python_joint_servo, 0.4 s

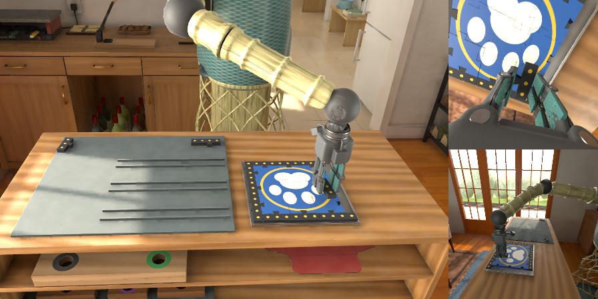R joints 100 -1 65 69 -71 -71 53, 808 222 80, -1 0 -100, -21 98 0, 33. Torso joints 682. Base. Camera 1680 -41 725, -85 -2 -53, -3 100 2
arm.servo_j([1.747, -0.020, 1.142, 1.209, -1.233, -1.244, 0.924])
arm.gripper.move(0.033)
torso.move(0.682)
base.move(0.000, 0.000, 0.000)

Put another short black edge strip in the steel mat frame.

arm.servo_j([1.705, -0.119, 1.135, 1.079, -1.228, -1.241, 1.006])
arm.gripper.move(0.024)
base.move(0.000, 0.000, 0.001)
